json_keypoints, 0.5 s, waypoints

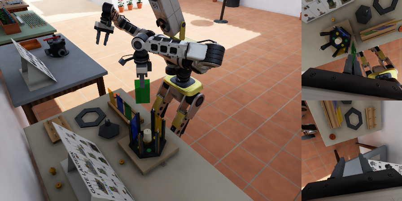R 347 -340 388, 39 0 -92, 92 0 39, 42. L 396 173 354, 0 -1 -100, -55 -83 1, 2. Base. Camera 838 826 873, -47 -63 -62, -79 61 -1
{"right": {"points": [299.9, -339.7, 498.1, 318.0, -339.6, 375.4, 375.3, -339.7, 399.6]}, "left": {"points": [395.2, 174.5, 473.9, 389.4, 163.8, 354.0, 401.8, 182.5, 353.8]}, "base": [0.0, 0.0, 0.000]}

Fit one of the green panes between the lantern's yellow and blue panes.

{"right": {"points": [300.0, -340.0, 497.9, 317.9, -339.9, 375.3, 375.3, -340.0, 399.5]}, "left": {"points": [400.2, 196.3, 446.3, 394.7, 186.9, 326.3, 404.9, 204.6, 326.2]}, "base": [0.1, 0.1, 0.000]}
